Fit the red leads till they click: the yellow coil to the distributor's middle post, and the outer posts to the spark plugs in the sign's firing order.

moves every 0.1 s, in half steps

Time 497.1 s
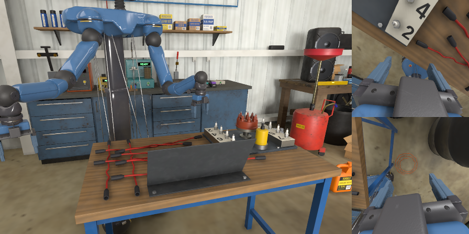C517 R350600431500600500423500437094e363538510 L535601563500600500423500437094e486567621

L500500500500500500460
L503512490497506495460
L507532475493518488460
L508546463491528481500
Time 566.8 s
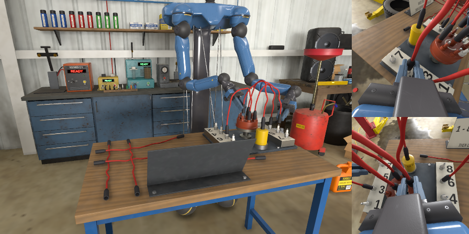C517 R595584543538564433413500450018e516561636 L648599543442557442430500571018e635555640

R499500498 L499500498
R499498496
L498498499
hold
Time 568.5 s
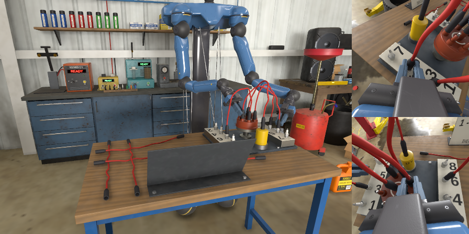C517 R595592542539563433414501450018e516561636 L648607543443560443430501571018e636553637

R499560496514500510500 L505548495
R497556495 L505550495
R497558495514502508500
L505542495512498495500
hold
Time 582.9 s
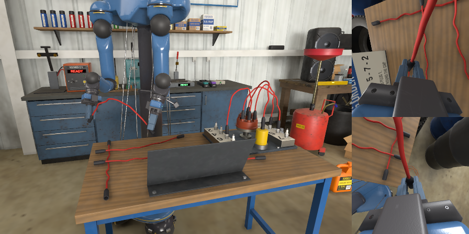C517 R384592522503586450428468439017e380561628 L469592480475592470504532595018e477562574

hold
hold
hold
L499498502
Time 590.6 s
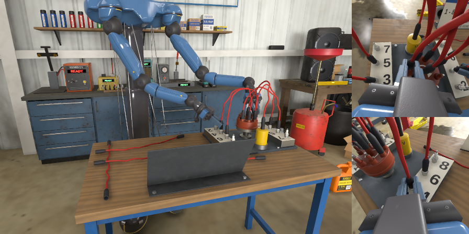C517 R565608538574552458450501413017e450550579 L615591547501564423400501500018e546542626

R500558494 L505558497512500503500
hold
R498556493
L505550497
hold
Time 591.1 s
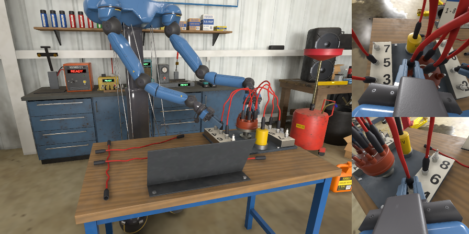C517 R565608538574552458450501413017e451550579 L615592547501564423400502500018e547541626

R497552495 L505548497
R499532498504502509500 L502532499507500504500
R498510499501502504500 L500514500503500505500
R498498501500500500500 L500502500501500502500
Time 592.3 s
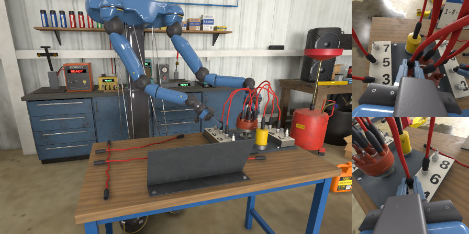C517 R565608538574553458450500413020e447552580 L615593547500564423400500500018e544544627

R499496502
L498498499
R494502500 L497502503
R488492507 L498492514
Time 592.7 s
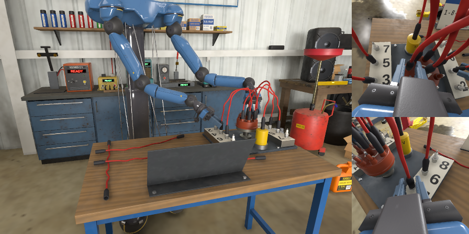C517 R564607538574552457450500413027e447552580 L615592548500563423400500500028e544544627

R478482513 L499482527
R461468521 L499466541
R445456527499500502500 L497452551502502499500
R427452526501498511500 L488450553510506494500
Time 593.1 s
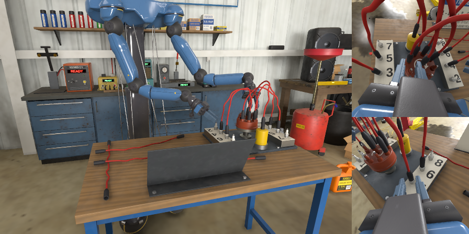C517 R555599543573554458450500413027e436557583 L615584557500565424400501501028e541547632

R410456519503496519500 L478456550515510490500
R393470504504492530500 L460478539523514483500
R380486490504490538500 L445498527530518481500
R375502479503488542500 L427516516532520480500
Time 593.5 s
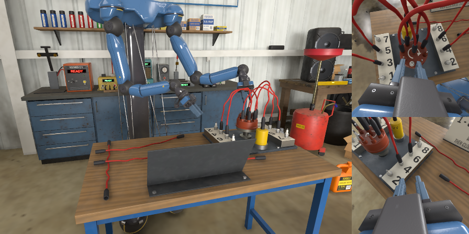C517 R531594544561571464457491410027e420561586 L605580565501578437402512513028e535551634

R372512469503488544513 L415528508533522478513
R371516465503488544500 L408536504533522478500
R371520463501488542500 L404536501532522480500
R372524461501488542500 L401538498530522479500
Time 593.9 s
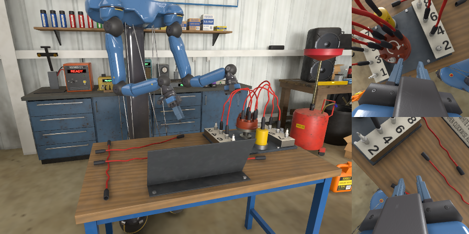C517 R503597536539587470471481406039e410562588 L585587565506590457408522533041e520556634

R372524459503488544500 L402540496530522479500
R373522457503488544500 L403542492530522479500
R373522457505488543500 L403542490530522479500
R372524459505488543500 L403540490530522479500
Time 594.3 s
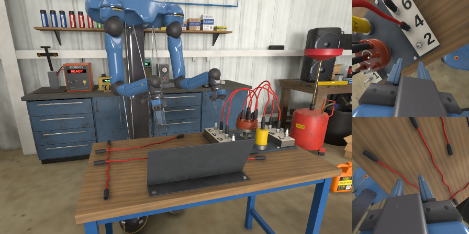C517 R475602527513596475487477404040e406562590 L563596564516596478420526553041e507560637

R370522459507486543500 L404540488532522480500
R370522459507486543500 L404538486533522478500
R371524457506486545500 L405538485533522478500
R371524457508486546500 L405538483532520480500
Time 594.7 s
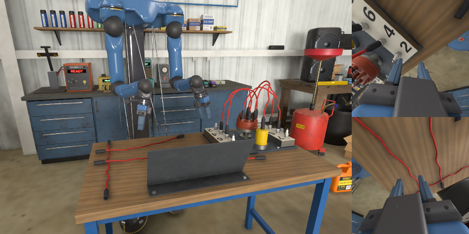C517 R448607518485597480505481402040e405562591 L542605561531595498434523572041e500561637

R373524457509488544500 L408536479530520479500
R373526457509488544500 L408536479532520480500
R373526457507488543500 L406532479532520480500
R375524458507488541500 L406528479532518480500
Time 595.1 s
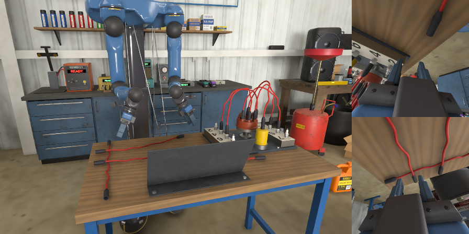C517 R420612509458589483519491402040e407562589 L522612556547587515449512585041e496559629

R380522459507490541500 L410526480532518482500
R395518465505490536500 L422520483529514485500
R417514471502492530500 L437514487522510487500
R453508483501496519500 L464508494512506493500
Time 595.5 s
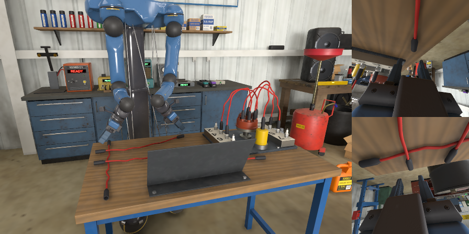C517 R400616503439578484526500403040e408562587 L506616552559576526459501591041e488554614

R485502494
hold
R500498500
hold
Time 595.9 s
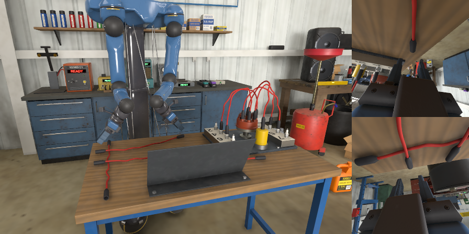C517 R400616502438576483526500404040e408562586 L506617553559576526459500591041e487553613

hold
L499500498
hold
R500500500 L501500498
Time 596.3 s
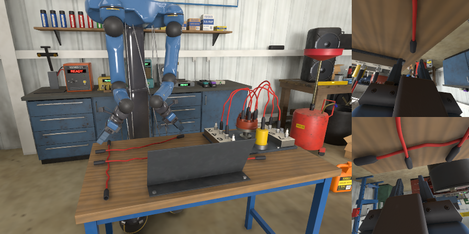C517 R399616502438576483526500404040e408562586 L506617552559576527459500591041e487553613

R500500500
hold
hold
R500514500500500500490 L499514502500500500494
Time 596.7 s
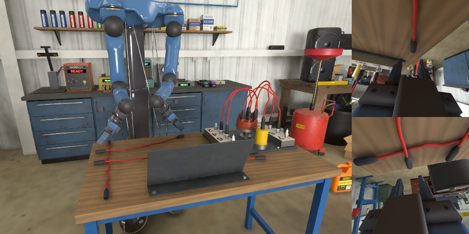C517 R399616502438576483526500404040e408562586 L506617552559576526459500591041e487553613

R501530498 L499528502
R501540498 L499538502
R501544498 L498542501499500502500
R501540498499500498500 L498538501
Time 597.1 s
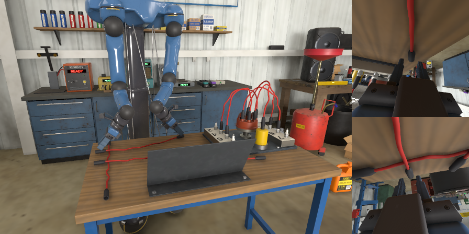C517 R399625502438576483526500404030e409562584 L506626553558577527459500591035e487552610

R501532498 L499532502
R500526500 L499526502
R499520502500500500500 L500520500
R499510502
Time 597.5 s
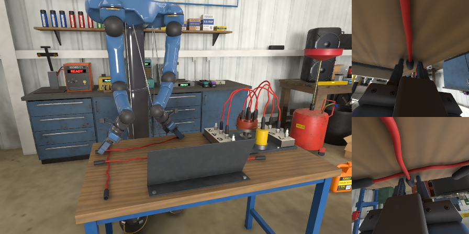C517 R399630502438577483526500403030e409561583 L506631553558577527459500591035e486550607

L500502500
hold
R502502501500500500470 L500502500500500500466
hold
hold
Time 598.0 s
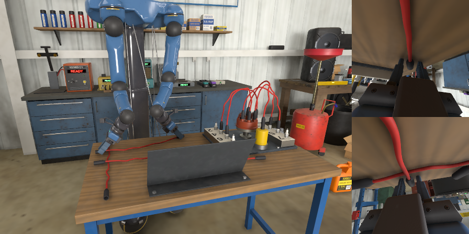C517 R399630502438576483526500403029e409561583 L506630553559577527459500591035e486550607

hold
hold
hold
hold
hold
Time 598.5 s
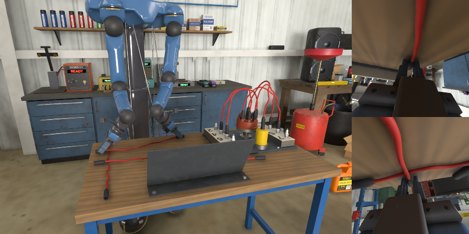C517 R399630502438576483526500403018e409561583 L505630553558577527459500591018e486550607

R502482499 L501484498
R506462500501500498500 L499464498498498501500
R514444502500502494500 L499446498493494502500
R524434504499502489500 L504440499487490503500
